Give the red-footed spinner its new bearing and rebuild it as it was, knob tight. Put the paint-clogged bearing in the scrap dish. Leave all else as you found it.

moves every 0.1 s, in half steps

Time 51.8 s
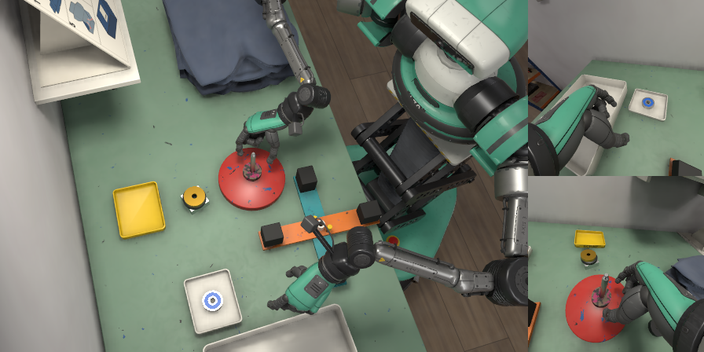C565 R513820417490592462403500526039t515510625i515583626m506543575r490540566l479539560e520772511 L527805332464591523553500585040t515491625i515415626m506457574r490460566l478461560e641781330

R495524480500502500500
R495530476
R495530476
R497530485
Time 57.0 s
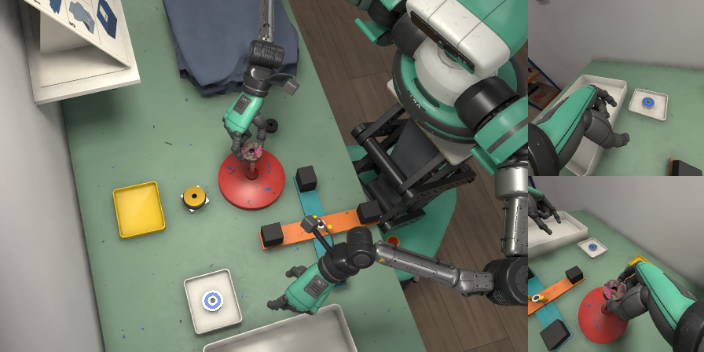C565 R511801412526592470424501435020t516528623i514579624m506545562r490543556l478542551e526761527 L527805332464591523553500585040t515491625i515415626m506457574r490460566l478461560e641781331

R490482498500502500500
R473472493502506500500
R446490487501514502500
R421518479501522502500
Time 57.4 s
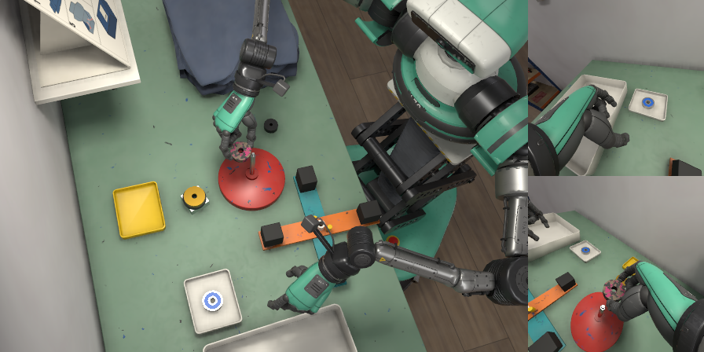C565 R503799410523592469419501441020t516528623i514579624m506545562r490543556l478542551e525760524 L528805332464591522553500585040t515491625i515415626m506457574r490460566l478461560e641781331

R409534476504526501500
R405536475504526501500e483502453
R407536477503526503500t504542478e485498451
R407536477503528503500
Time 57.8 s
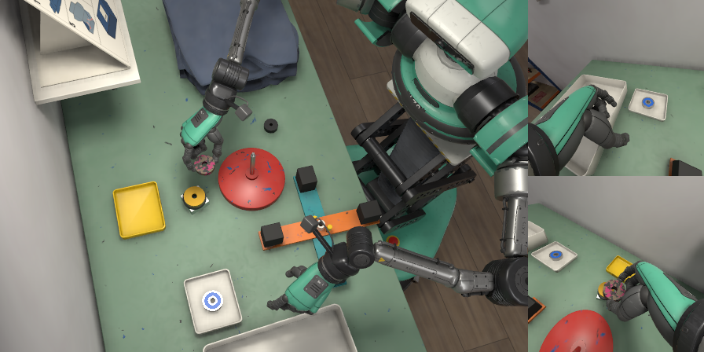C565 R482807405517593469410502457020t516528623i514580624m506545562r490543556l478542551e521761514 L527805332464591523553500585040t515491625i515415626m506457574r490460566l478461560e641781331

R407538477501528502500
R409542478501528502500
R409544478503526503500
R409544476503526505500
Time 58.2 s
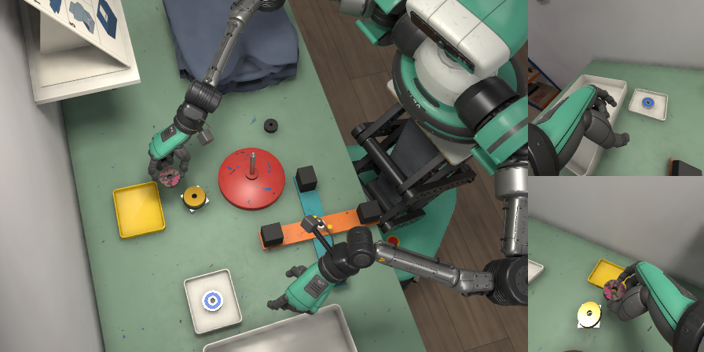C565 R462816400510594468403502475020t515528623i514580624m506545562r490543556l478542551e519764501 L527805332464591522553500585040t515491625i515415626m506457574r490460566l478461560e641781331

R409544476503528505500e499516418
R413542477503526503500e506516409
R430532481501522502500
R450522486501516502500
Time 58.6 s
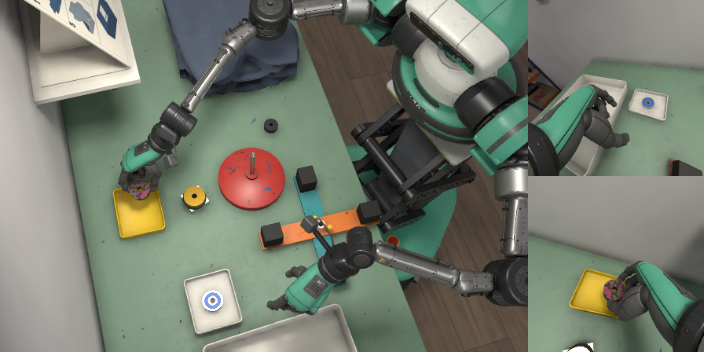C565 R445824396504595469400501492020t515528623i514580624m506545562r490543556l478542551e519768482 L527805332464591523553500585040t515491625i515415626m506457574r490460566l478461560e641781331

R469514492501510502500
R484506496
R494500499500502502500
R498500501500502502500
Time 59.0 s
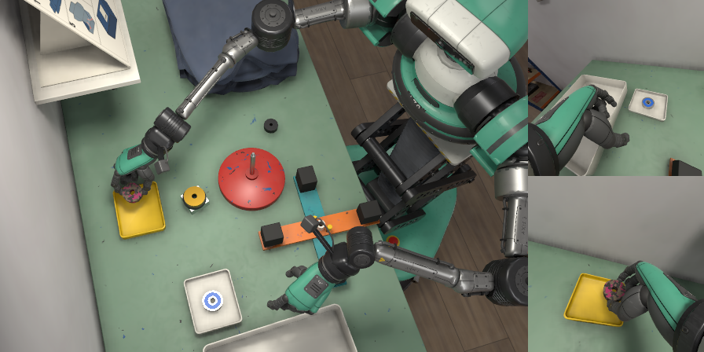C565 R442826395502595469400501495020t515528623i514580624m506545562r490543556l478542551e521770476 L527805332464591523553500585040t515491625i515415626m506457574r490460566l478461560e641781331

R500500500
hold
R500500498
R501516488
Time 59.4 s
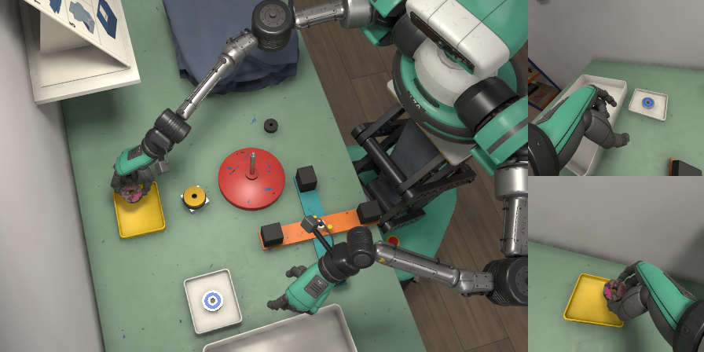C565 R442826395502595469400500496020t515528623i514580624m506545562r490543556l478542551e521771476 L527805332464591523553500585040t515491625i515415626m506457574r490460566l478461560e641781331

R499532477
R498542475500498502500
R496542481t504533486i509450481
R498536489t501512497i502481498
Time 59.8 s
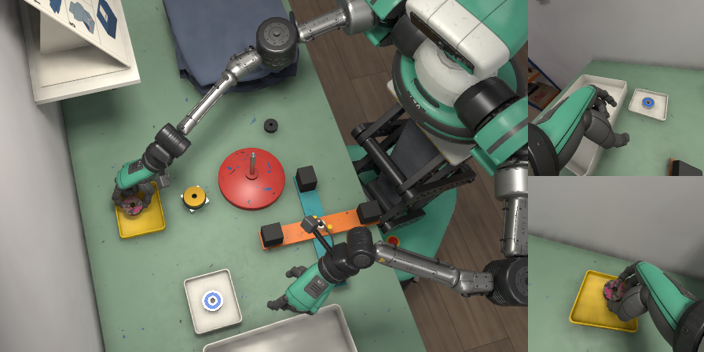C565 R441836390501595470400500495020t514527623i513579624m506545562r490543556l478542551e524776468 L527805332464591523553500585040t515491625i515415626m506457574r490460566l478461560e641781331

R499528496t500499500i500501500
R500516500i500504500
R500510502t500501499i500504500
Rt500500499i500502500
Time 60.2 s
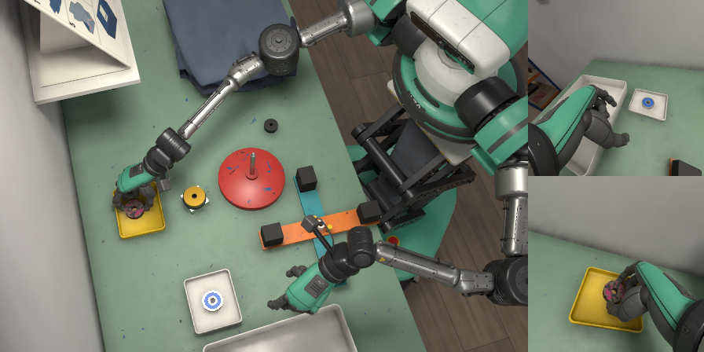C565 R441839390501595469400499495024t515524623i513582624m506545562r490543556l478542551e526778465 L528805332464591522553500585040t515491625i515415626m506457574r490460566l478461560e641781331

R500504500t500494500i500505500m500499502r500499502l500499501
Rt500482501i501511501m500499505
Rt501479501i502512501m500500506r500499505l501498505
Rt500480500i502510500m500500506r500499504l501499503
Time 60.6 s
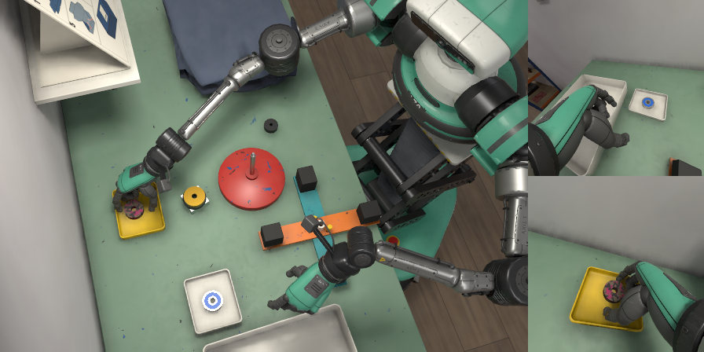C565 R441839390501595469400499495043t516509624i515590626m506545568r490541559l478540554e526778465 L528805332464591523553500585040t515491625i515415626m506457574r490460566l478461560e641781331

Rt500487500i502508500m500500506r500499507l501499506
Rt499499501i500498500m500499506r500499506l500499505 L498500500t500499500i500501500
R500498500t499504501 L492504500t500493500i500506500m500500499r500500499l501500499
R500492500t499505500 L484510498t500499500i500501500m500500501r500501500l501500500
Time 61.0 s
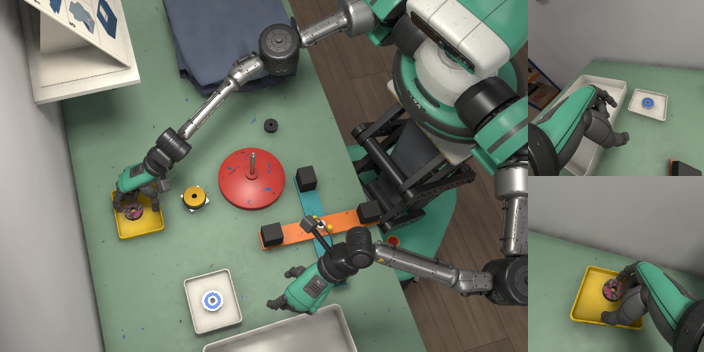C565 R442838389501595469400500495046t516506625i515589626m506544574r490540566l478539559e526778465 L526805332464591523553500585035t515487625i515419626m506457574r490460566l479461559e641781331

R500474502i500497500 L478516499t500491499i500509499m500500499r500500499l500500499
R501454504i500497500 L476520498t500503500i500498500m500500501r500500501l500500501
R508442527498494500500i500496500e474462564 L472522497
R516440553496488499500t500509500i500493500m500500499r500500499e464458605 L467524498
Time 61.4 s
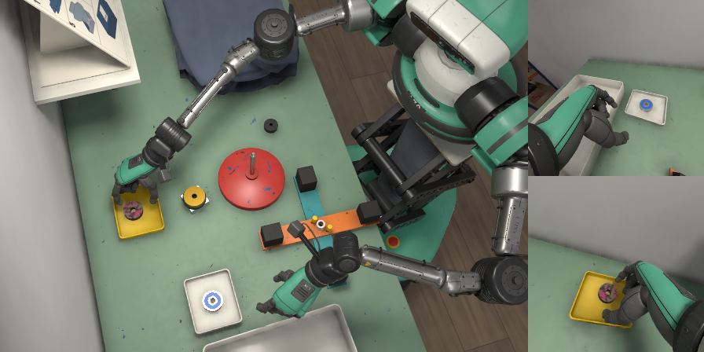C565 R442829393502595469400499492041t515509624i515585626m506544575r490540566l478539559e522773472 L521810331464591523553500585037t515489625i515418626m506457575r490460566l479461560e636783332

R521450581497486497500t501522498i501480498m500500497r500500497l501500498e471466629 L465526500
R526464595497482497500t500503500i500498500m500500499r499500500l501500500e484478634 L465528500l500500499
R530466598495480497500t499492500i499507500m500500501r500500501e497484633 L466526496m500500499
R532468598495480497500i499511500e509488624 L466526496
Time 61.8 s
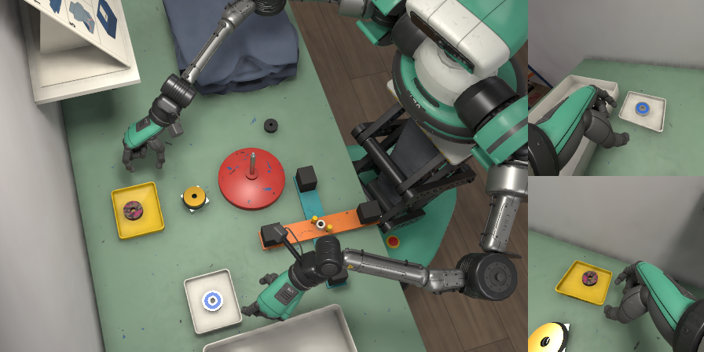C565 R448821412507594466402500480034t515514624i515582626m506544574r490540566l479539559e518768500 L513816331464591523553500585038t515490625i515417626m506457574r490460566l479461559e629785334

R529470600497478497500 L466526496
R527468599497478497500t500497500 L466524498
R529472600497480497500 L467530498
R529470600495480497500 L466526498
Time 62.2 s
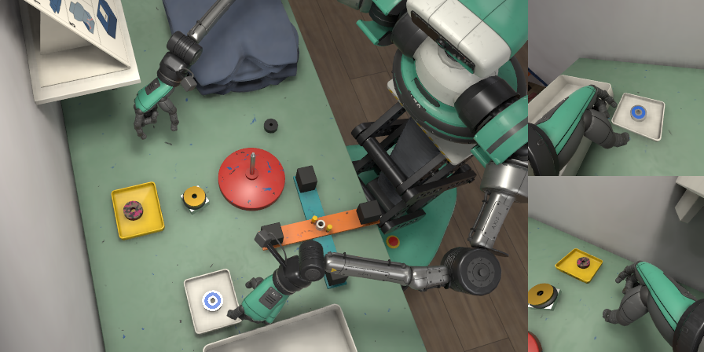C565 R455814433513593465406500466040t515509624i515584625m506544574r490540566l479539559e524767522 L505822330464591523553500585038t515490625i515417626m506457574r490460566l479461559e623787338

R529468600495478497500 L468526496
R529468600497478497500 L468524496
R529470600497480497500 L472522497
R528472595497480497500 L476518498
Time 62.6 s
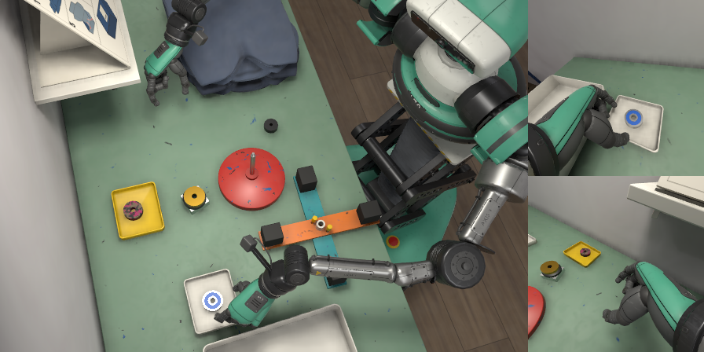C565 R461808454519592464412500453040t515509624i515584625m506544574r490540566l479539559e534767539 L499827329464591523553500585038t515490625i515417626m506457574r490460566l479461559e616789342

R522476577496484499500 L484512498
R515482555496488499500 L488508499
R510490533499492498500 L492506498
R506494518 L496504499
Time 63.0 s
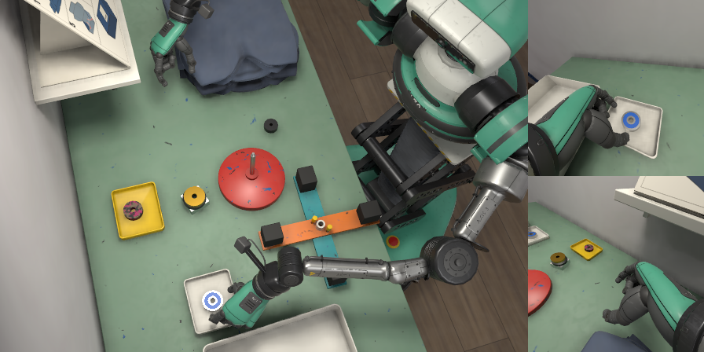C565 R465805464522591464416500446040t515509624i515584625m506544574r490540566l479539559e540767547 L496829329464591522553500585038t515490625i515417626m506457574r490460566l479461559e613789344

R502496509
hold
hold
hold
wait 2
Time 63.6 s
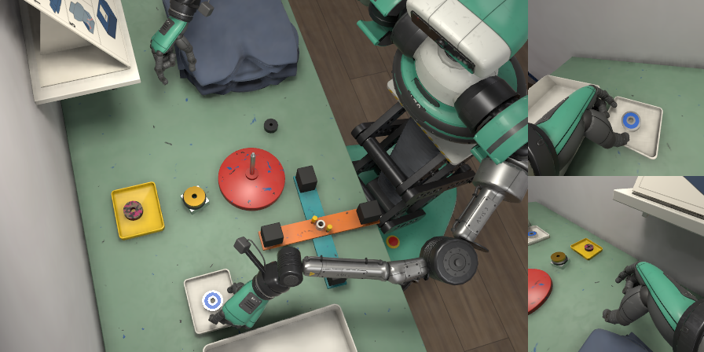C565 R465804465523591464416500446040t515509624i515584625m506544574r490540566l479539559e540767547 L496829329464591522553500585038t515490625i515417626m506457574r490460566l479461559e613789344

L490510506e491496504
L483520512
L477526517
L478528513
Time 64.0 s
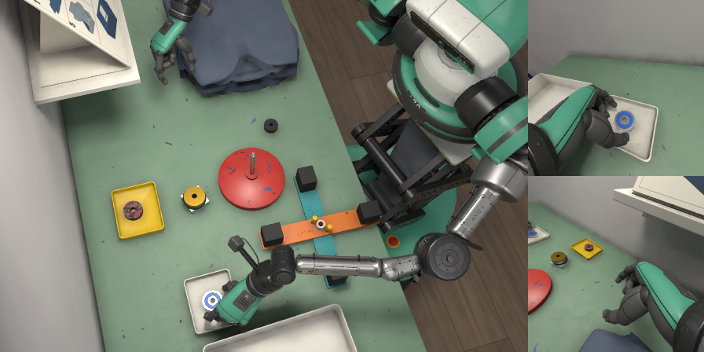C565 R465805465523591464416500446040t515509624i515584625m506544574r490540566l479539559e540767547 L492834332464591523553500585038t515490625i515417626m506457574r490460566l479461559e610789346

L486528509
L495526505t500498500i500502500
L500518502t500492500i500508500
L500508500t500489500i500511500
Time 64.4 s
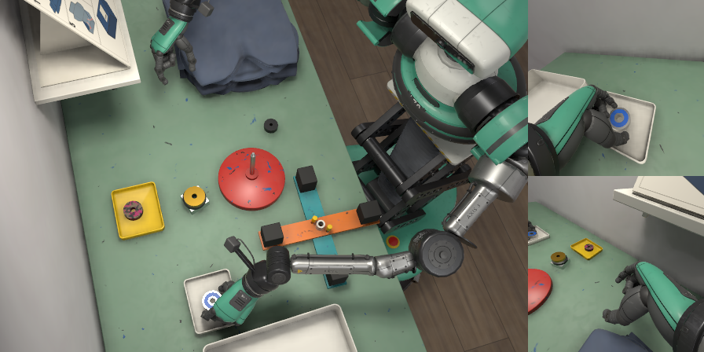C565 R465804465523591464416500446040t515509624i515584625m506544574r490540566l479539559e540767547 L491838332464591523553500585032t516486625i515422626m506457574r490460566l479461559e607791348

L500502500500500498500t500489500i500512500
Lt499490500i500502500
L500504500500500500500t500493499i501510498r500500499
L500504500t501484496i502520495m500500497r500500497l501499498
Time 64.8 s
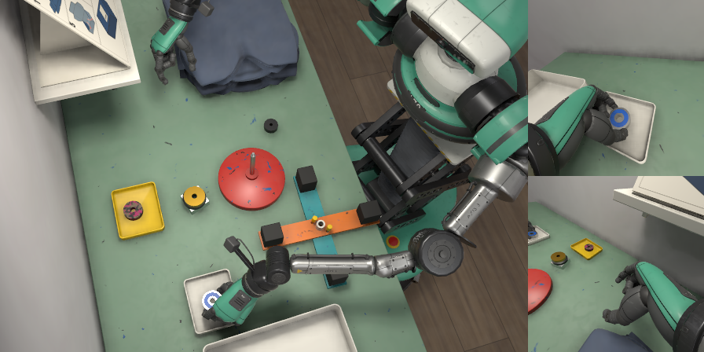C565 R465804465523591464416500446040t515509624i515584625m506544574r490540566l479539559e540767547 L491838332464591523553500585026t516482625i515425626m506457574r490460566l479461559e607791349

Lt501477494i503528492
L500498502t501476494m500500497r500500497l501500497
L500478502t501473493i504527492m500500497r500500497l500500498
L503454505t500476495i503524494m500500497r500500497l500500498
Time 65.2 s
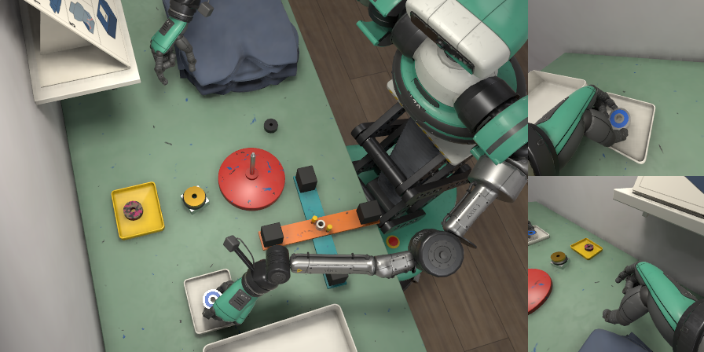C565 R465805465523591465416500446040t515509624i515584625m506544574r490540566l479539559e540767547 L491836333464591523553500585025t516482624i516428625m506456569r490460562l479461556e607791348

L510440525500504500500t500480496i502521495m500500497r500500497l500500498
L520444546500510500500t501482497i502518496m500500497r500500497l500499498
L527450568500514500500t501479496i503521495m500500497l500499498e526488476
R500500500 L532456580500514500500t501476495i504523494m500500497r500499497l500499498
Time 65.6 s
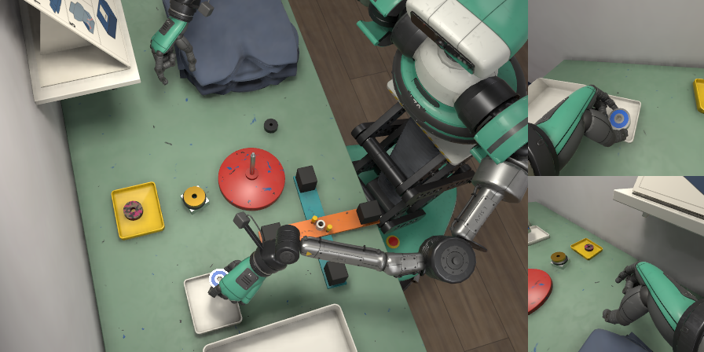C565 R465805465523591464416500446040t515509624i515584625m506544574r490540566l479539559e540767547 L496824344466591525559500581025t516482625i515428625m506456566r490460559l479460553e611788344

L535458587502516500500t502474493i504526492l500499498
L534458589502518500500t502473493i504527492m500499498l500499498
L534458589500518500500r499499499
L534458589500516498500t501473493m500499499e508488492
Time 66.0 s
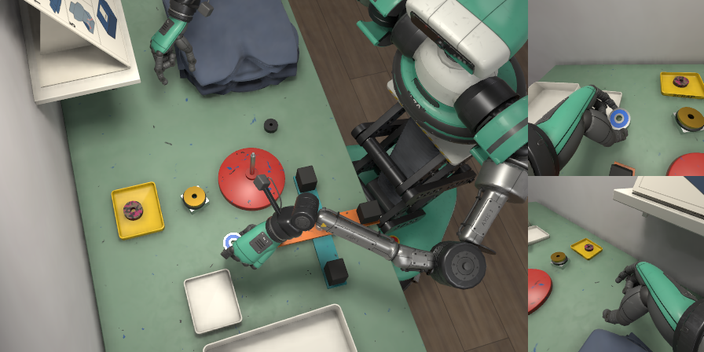C565 R465805465523591464416500446040t515509624i515584625m506544574r490540566l479539559e540767547 L503816363469591529568500573025t516482625i515428625m506456563r490459557l478459551e616788341

L534456590500516498500e503486495
L534456589500518500500r500498499e499488498
L534458589502518500500e496490499
L534458589502518499500
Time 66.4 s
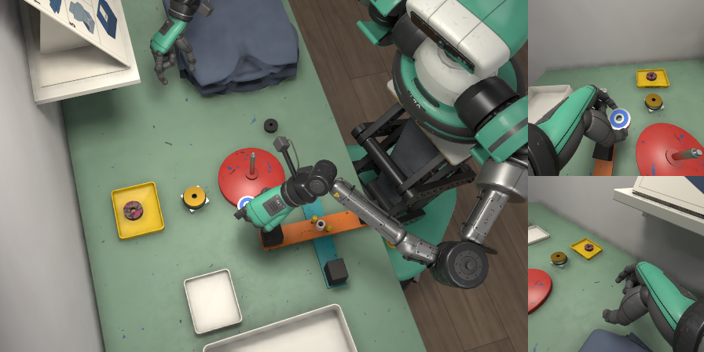C565 R465805465523591465416500446040t515509624i515584625m506544574r490540566l479539559e540767547 L511807382473591532576500564025t516482625i515428625m506455563r490457556l478458551e616785340

L534458589500518498500
L533460584500516500500
L527466568500512500500
L519476548500510500500
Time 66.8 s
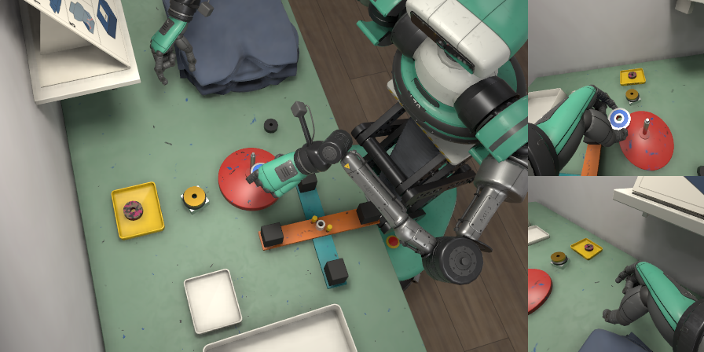C565 R465805465523591464416500446040t515509624i515584625m506544574r490540566l479539559e540767547 L517799398476591535583500556025t516482625i515428625m506455563r490457556l478458551e612783342

L511486530
L506492516
L502496507502502499500
L501498502
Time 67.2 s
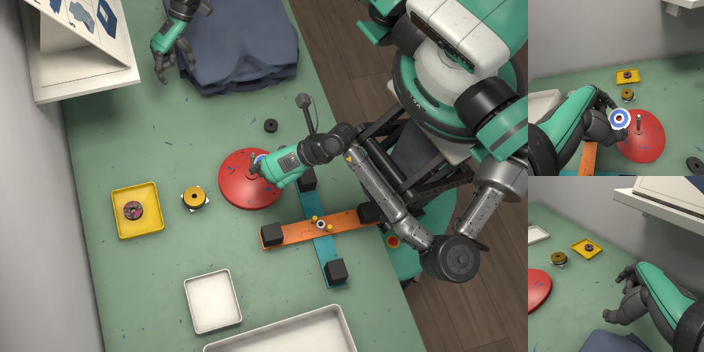C565 R465805465523591464416500446040t515509624i515584625m506544574r490540566l479539559e540767547 L519798401478591536584499554025t516482625i515428625m506455563r490457556l478458551e611783343

hold
hold
hold
L489502518
L478504538e468494521
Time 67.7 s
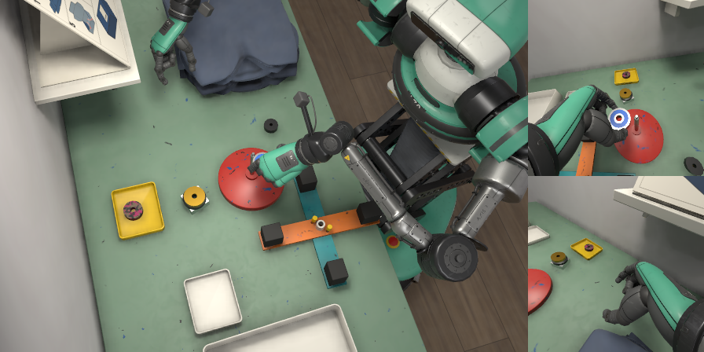C565 R465804465523591465416500446040t515509624i515584625m506544574r490540566l479539559e540767547 L517799404478590536584499554025t516482625i515428625m506455563r490457556l478458551e610783343

L472504547e463492526
L476504541500500502500
L488506526
L498508508
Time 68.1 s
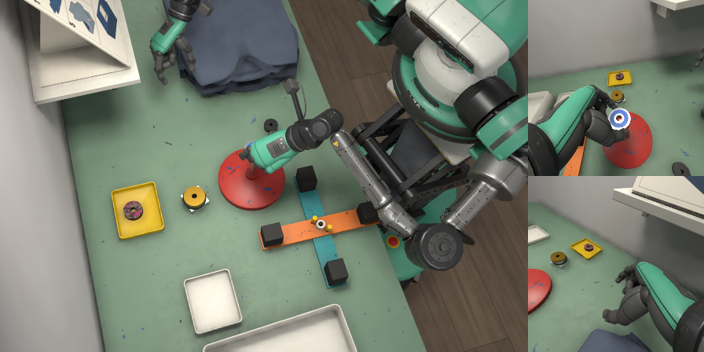C565 R464805465523591464416500446040t515509624i515584625m506544574r490540566l479539559e540767547 L513800411477590536584500554025t516482625i515428625m506455563r490457556l478458551e604782348

L500506500
L498504500
L498504500
L500504500
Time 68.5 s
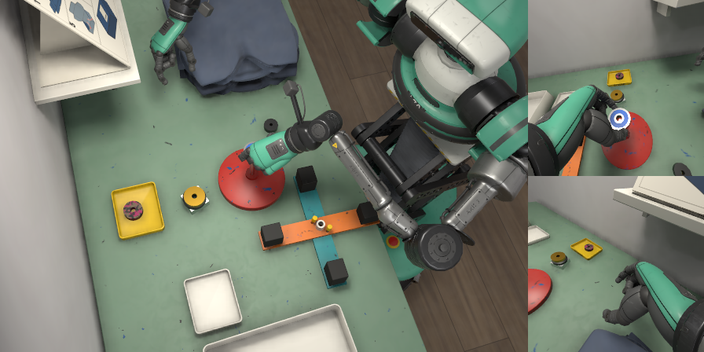C565 R464805465523591464416500446040t515509624i515584625m506544574r490540566l479539559e540767547 L513802411477590536584500554025t516482625i515428625m506455563r490457556l478458551e604783349

L500506500
L500508500
L502510500
L502510500
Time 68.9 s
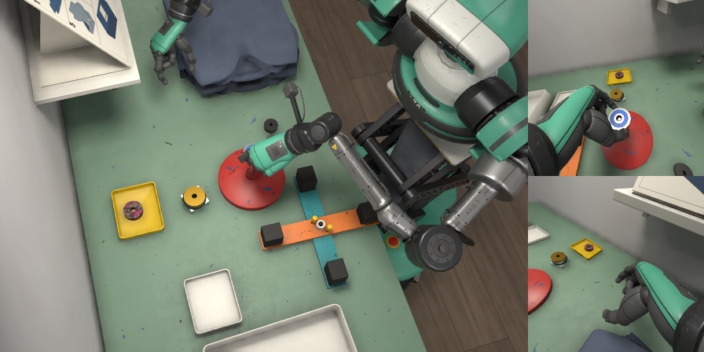C565 R465805465523591464416500446040t515509624i515584625m506544574r490540566l479539559e540767547 L513804411477590536584500554025t516482625i515428625m506455563r490457556l478458551e604784349

hold
L500502498
hold
hold
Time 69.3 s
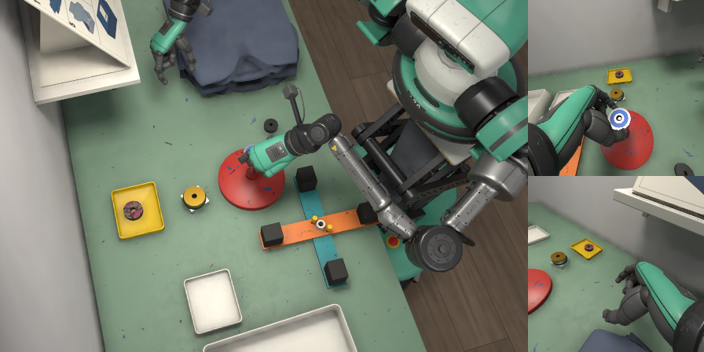C565 R465805465523591464416500446040t515509624i515584625m506544574r490540566l479539559e540767547 L513804410477590536584500554025t516482625i515428625m506455563r490457556l478458551e604785348

R511496490498498500500t500504500i500496500 L502504500t501472492i504528491
R522494478496498499500t500506500i500494500 L502510500t501471492i504529491
R532494471497500497500i500494500 L500514500
R538494464495500497500t500504500i500495500 L500518500t500478495i503523494
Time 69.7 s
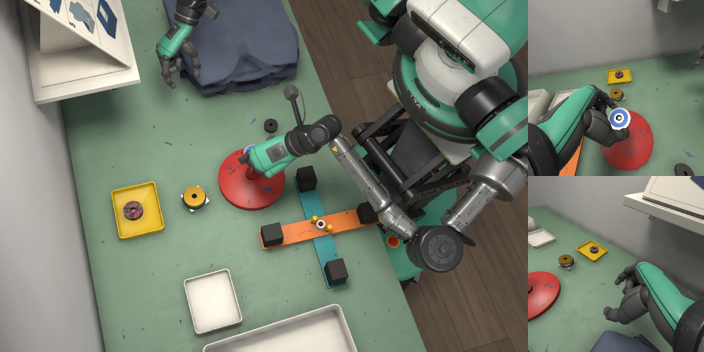C565 R470803460524590463416500445032t515514624i515578625m506544574r490540566l479539559e541767548 L513805410476590536584500554025t516481624i515428625m506455563r490457556l478458551e605785348

R539492458495500497500t500503500i500495500 L500514500t500492499i501508499
R539492456495500495500t500503500i500496500 L500508500t499501500i500499500
R541492457495500495500t500504500i500495500 L500502500t499501500i500499500
R543492457493500496500t500504500i500496500 L500494500t500502500i500498500
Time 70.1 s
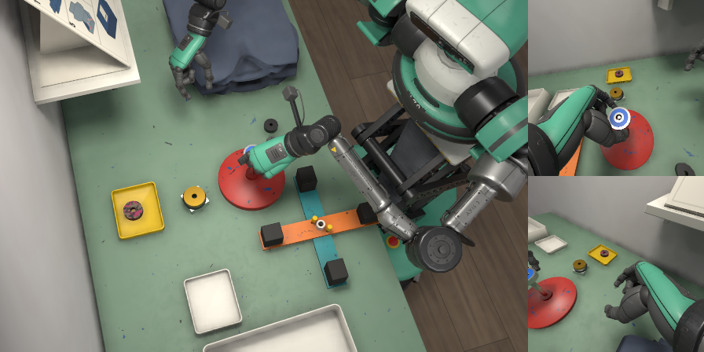C565 R478802451527587459416500446025t515518624i515573625m506544574r490540566l479539559e541767548 L513806410477590536584500554028t516484625i515425626m506455563r490457556l478458551e605785348

R543490457493500496500t500504500i500496500 L502482500t500502500i500498500
R543490457495500497500t500504500i500496500 L502476500t500505500i500494500m500500502r500501501l500501501
R543492457495500497500t500504500i500496500 L500476502t499506500i500493500m500501506r500501502l501502503
R543492457493500494500t500504500i500496500 L500478500t499495500i500505500m500501511r500503510l501502509
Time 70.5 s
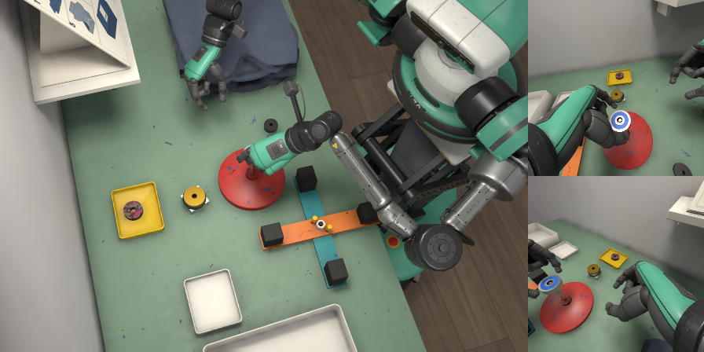C565 R488800441529585455416500446018t515523624i515568625m506544574r490540566l479539559e541767547 L513801411477590536584500554036t515489625i515419626m506456567r490458558l478460553e604784349

R543492457493500494500t500504500i500496500 L503486497t499493500i500505500r500502509
R541492457495500497500t500504500i500496500e490494491 L503492495502500500500t500494500i500505500l500500505
R536494461495498497500t500504500i500496500e491490494 L504496493503500503500t500495500i500507500l500500501
R531494466495498497500t500504500i500496500e492494492 L504498493t500496500
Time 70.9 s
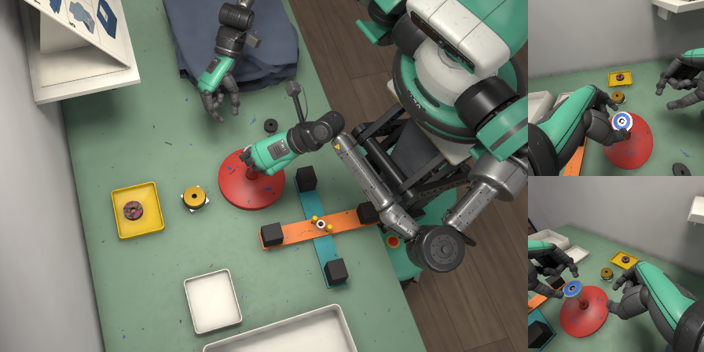C565 R496798432532581451416500445012t515527624i515564625m506544574r490540566l479539559e539766546 L513800409476590537584500554023t515480625i515428626m506456574r490460566l479461560e604783348

R525498473t500504500i500496500 L504500493502500500500t500496500i500507500e508498492
R520500478t500504500i500495500 L504498493502500500500t500495500i500507500
R517500479t500504500i501495500 L504496493501500502500t500495500i500507500
R517502479t500504500i501495500 L504498493503500503500t500495500i501507500
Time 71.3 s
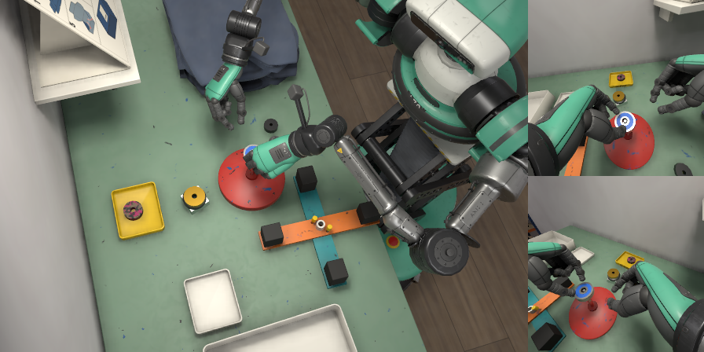C565 R501799427532581451417500445004t515532624i516558625m506544574r490540566l479539559e537766544 L514799408475589539584500554013t515475625i515437626m506456574r490460566l479461560e606783346

R515502479t500504500i501495500 L504496493t500495500i501507500
R515502479t500504500i500495500 L504498493502500500500t500494500i501507500
R515502479t500504500i500495500 L503498495503500503500t500494500i501507500
R515502479t500504500 L503500495505500503500t500494499i501507499
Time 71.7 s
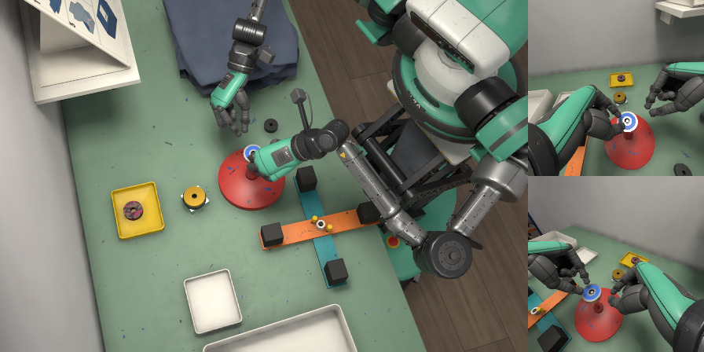C565 R504799422532581451416500445000t515537624i516553626m506544574r490540566l479539559e535766541 L514799406473587541584500554003t515468625i516445626m506456574r490460566l479461560e608784345

R515502479t500504500 L503502495507500506500t500494500
R513502479t499504500 L505502495507500506500t500495500i500503499
R511502480t499505500 L505502495507500506500t500496500
R512502484t500507498i501492498m500500499 L503502495509500506500t500495500
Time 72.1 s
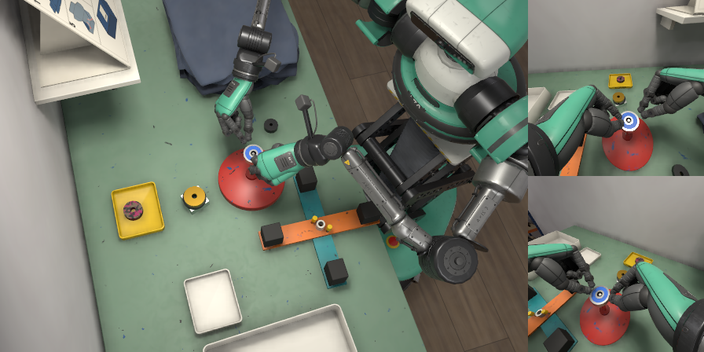C565 R506800418532581451417500445000t515540625i516552626m506544574r490540566l479539559e533766538 L515799406470584545584501554000t515463625i517449625m506456574r490460566l479461560e612787343

R509502490t501509497i502490497m500500497r500500497l500500497 L503502495509500504500t500494500
Rt501504498i501494498 L503502495507500504500t500497499
Rm500500497r500500497 Lt501491497i502509497m500500499r500500499l500500499
R500500500m500500497r500500497l500501498 Lt500495498i501506498m500500497r500500497l501500497
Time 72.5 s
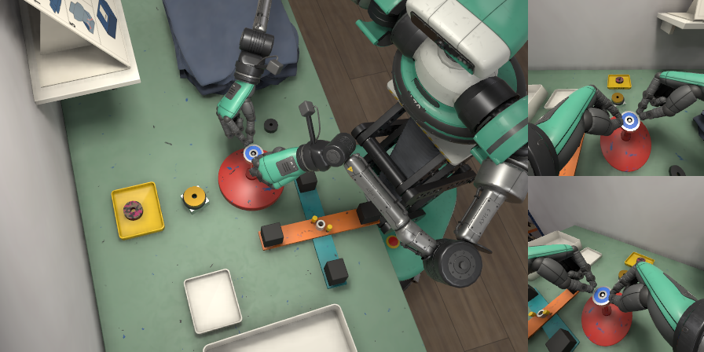C565 R507800417532581451417500445000t515540624i517551625m506544571r490540563l479539556e532766537 L516799405468581549584500554000t515460624i517449625m506456574r490460565l478461559e614789342

Rt501504499i501496499m500500497r500501498
Lm500500497r500500497l501500497
Lm500500497r500499498l500499498
R501502496500502500500t500504498 L500502502t501496499i501504499m500500497r500499498
R502504492 L497506505502500500500
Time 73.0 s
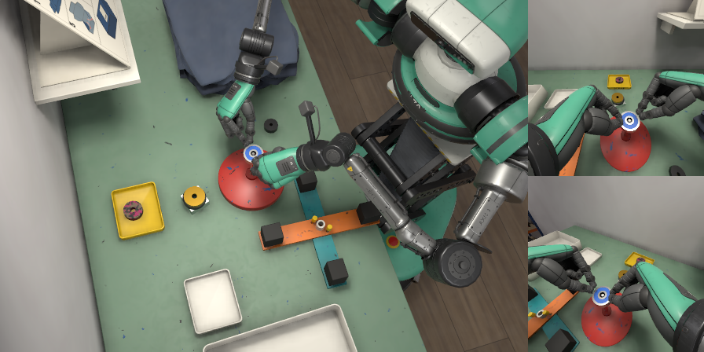C565 R507800417532581451416500445000t515540624i517551626m506544568r490541561l478540555e532766537 L515800405468581549584500554000t515460624i517449625m506456569r490459561l479460555e614789342

R504506491 L496508509
R502508492t500504499 L496508507t500496498
R501510496 L497510503
R500512498t500507498i501494498 L500510502
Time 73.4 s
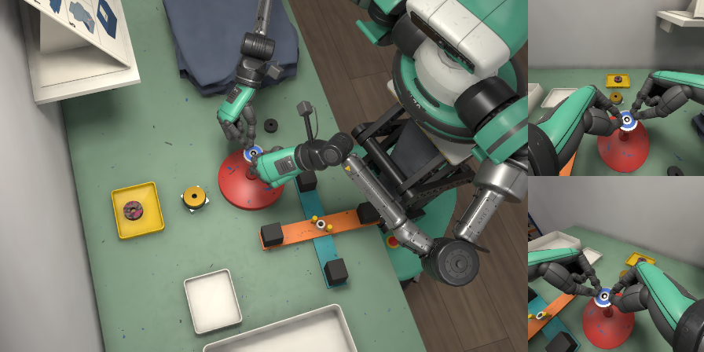C565 R507801415532581451416500446000t515540624i517551625m506544568r490541561l478540555e531766536 L515801406468581550584500554000t515460624i517449626m506456568r490459561l479460555e614790343

R502516499t501517493i503483492 L500512500t500493497i501507497
R500518498t503526487i505474486m500500498r499501498l500501498 L498516500t501483493i503517492
R499520498t503526487i506474486m500500497r499500497 L498522500t503474488i505527486m500500498r500499498l500499498
R499524498m500500497r500501497l500501498 L496524499t503473487m500500497r500500497
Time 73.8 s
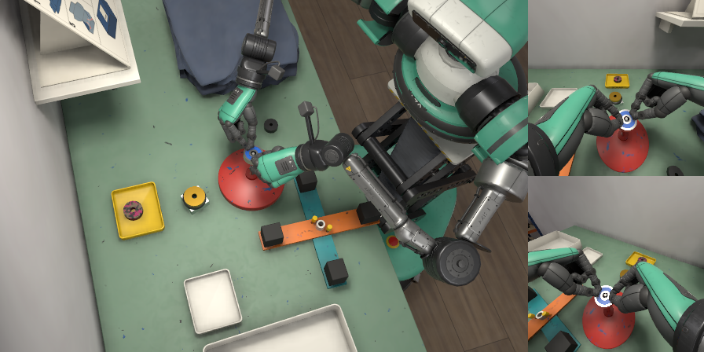C565 R508802415531581450416499446000t515541623i517549625m506544567r490541559l478541554e531766536 L515802407467580550584501554000t516459624i517451625m506456568r490459560l479460555e614791343

R499528498t503526488m500500497r500501497l500501498 L497526497m500500497r500499497l500499498
R498528500m500501498 L497528497m500500497l500499498
R499526498i506474486m500501498r500501498 L497528497t502473488i505526486m500499498r500499498
R499526498t503527488l501500499 L497526497m500499498l500500498
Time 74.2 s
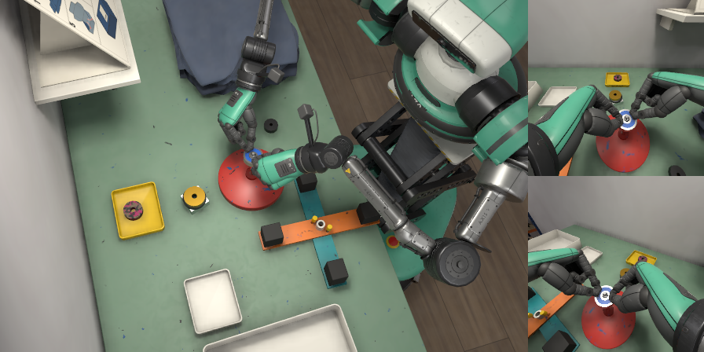C565 R508805415532581450416499446000t516541623i517549625m506545564r490542556l478542552e531767536 L515805407467580550584501554000t516459623i517451625m506456564r490458557l478458552e615792343

R498526500 L496526499r499499499e502502499
R499528498 L496528499r499499499
R499528498i506473486 L496528499
R499528498 L497528497
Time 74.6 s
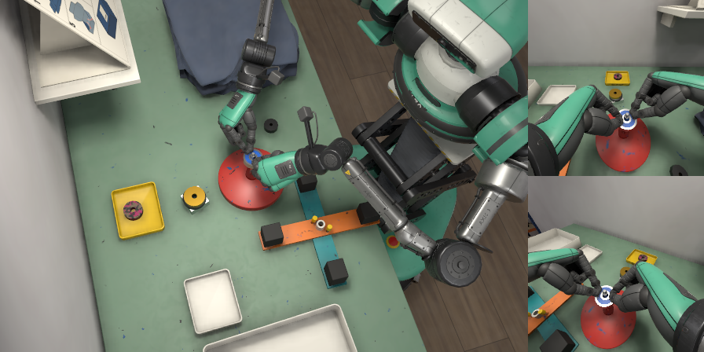C565 R508807415531581450416499446000t515542624i517550625m506545563r490543556l478542551e531768536 L515807407467580550584501554000t516458624i517450625m506455563r490457556l478458551e615792343

R497528497 L497528497
R497528497 L494528499
R499530498 L494528499
R499530498 L497528497
